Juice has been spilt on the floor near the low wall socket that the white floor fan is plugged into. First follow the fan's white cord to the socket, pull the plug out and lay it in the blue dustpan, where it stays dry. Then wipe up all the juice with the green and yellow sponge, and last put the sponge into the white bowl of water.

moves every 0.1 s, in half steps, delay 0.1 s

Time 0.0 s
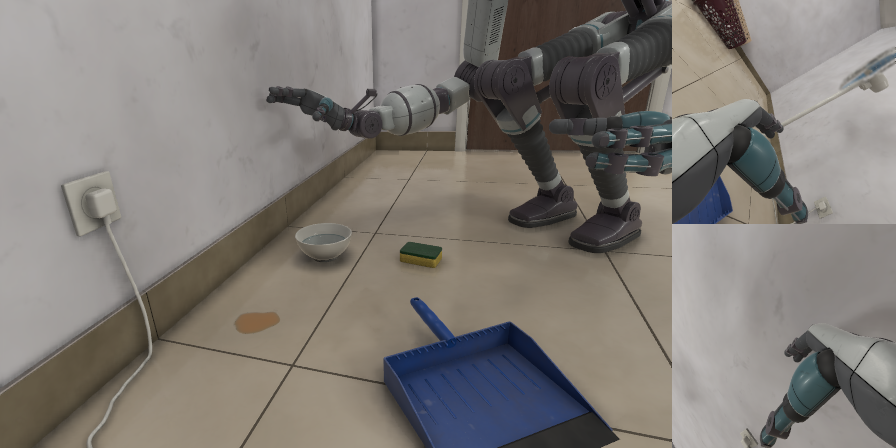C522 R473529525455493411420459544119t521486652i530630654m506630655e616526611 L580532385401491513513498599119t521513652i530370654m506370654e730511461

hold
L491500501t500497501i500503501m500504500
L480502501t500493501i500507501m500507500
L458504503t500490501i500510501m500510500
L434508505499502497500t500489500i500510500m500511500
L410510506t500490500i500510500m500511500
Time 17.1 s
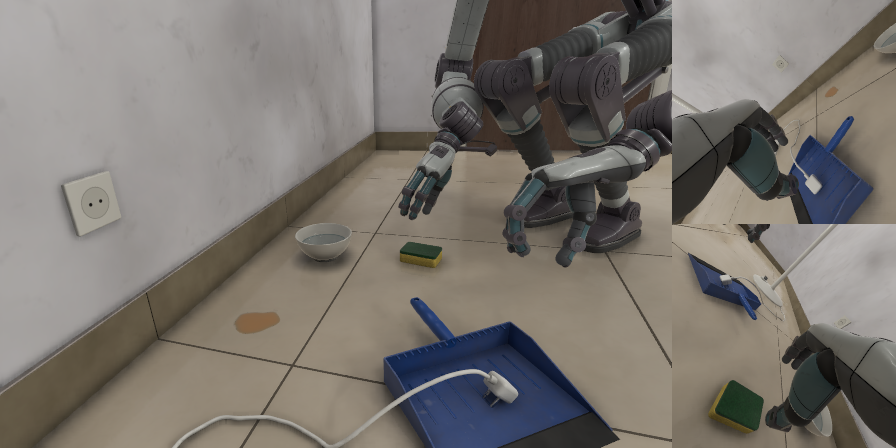C522 R548594486464593497448477418084t521506654i530611655m506610654e599520622 L573574388468591472594534502054t521479653i530405654m505405655e725503414

R531550482521494502500e485524460
R517532489513496501500e470512478
R508514497e476504491
R503504499e488500498
hold
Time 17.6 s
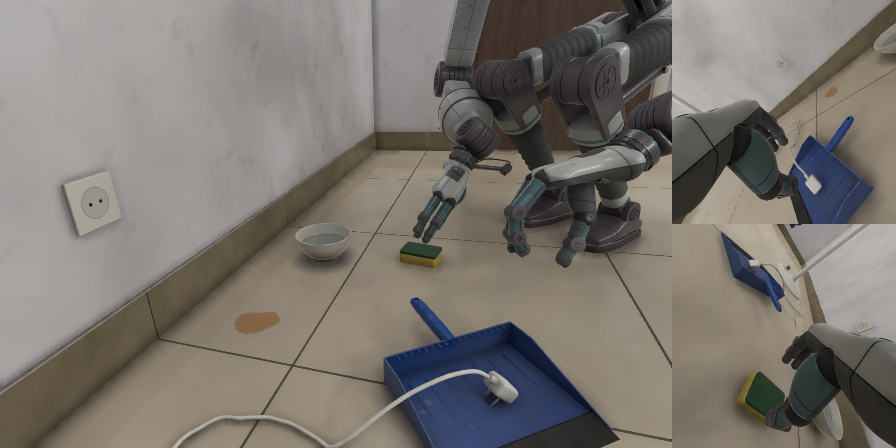C522 R554604484462592509450488414084t521506654i530611655m506610654e596526613 L574574388468591472594534502054t521479653i530405654m505405655e725503414

hold
R499506502t500501500i500498500m500498500
R499516504m500499500
R496528505t500506500i500495500m500498500
R493538506t500501500i500497500m500497500
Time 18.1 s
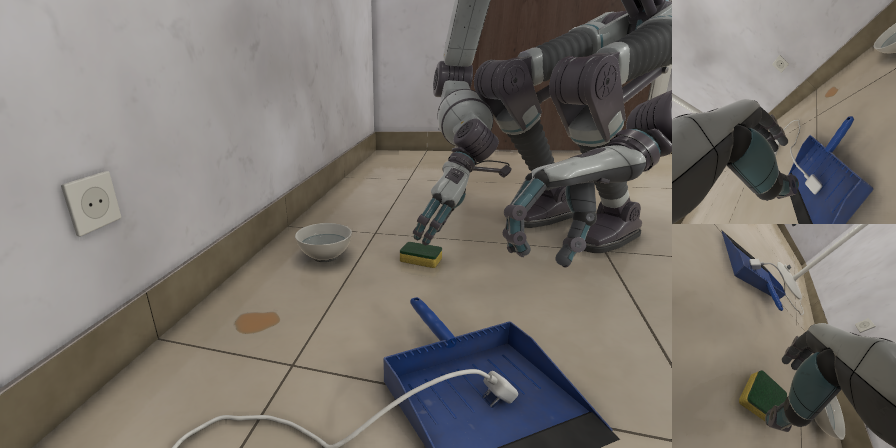C522 R554607484462592509451488414080t522508654i530608655m506609654e596526613 L574574388468591472594534502054t521479653i530405654m505405655e725503414

R491544507m500499500
R488546508t500505500i500496500m500497500
R487542506t500500499i500499500m500499500e495504492
R488534504t500505500i500496500m500498500e493504491
R490522503t500499500i500499500e494502493
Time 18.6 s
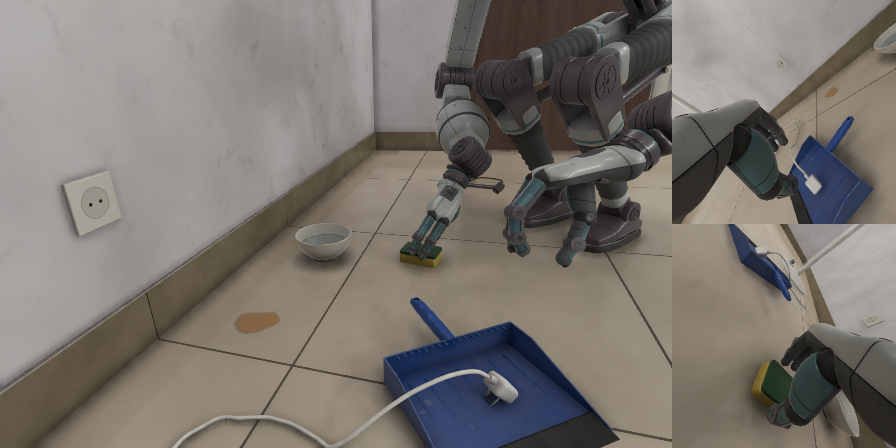C522 R551618486462592509451488414074t522511653i530604655m506606654e596527610 L573574388468591472594534502054t521479653i530405654m505405655e725503414

R493512502t500504500i500495500m500495500
R497506501t500506500i500493500m500492500
Rt500510500i500490500m500490500
Rt500510500i500495500m500490500
Rt500503500i500495500m500495500
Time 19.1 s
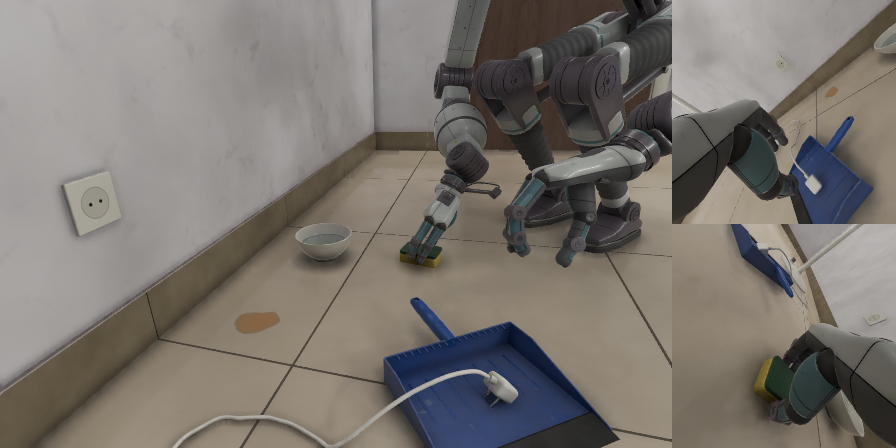C522 R550620486462592508451488414057t522519653i530596655m506596655e596527610 L574574388468591472594534502054t521479653i530405654m505405655e725503414

Rt500503500i500496500m500495500
Rt500504500
hold
Rt500505500i500497500
Rt500504499
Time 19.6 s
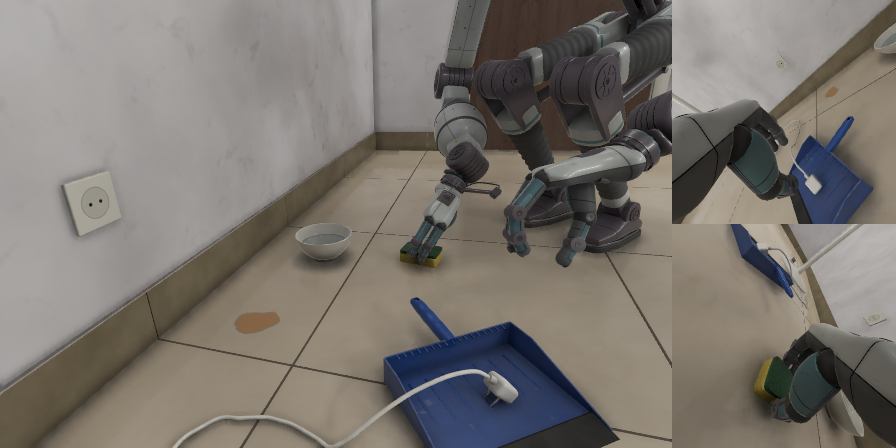C522 R550620486462592508451488414053t521520654i530594655m506593655e596527610 L574574388468591472594534502054t521479653i530405654m505405655e725503414

Rt500509499i500494499m500496499
R500500500t501514498i500490499m500494499
R500492500t501516497i500489498
R498484499t501515498m500494499
R491472495t500510499
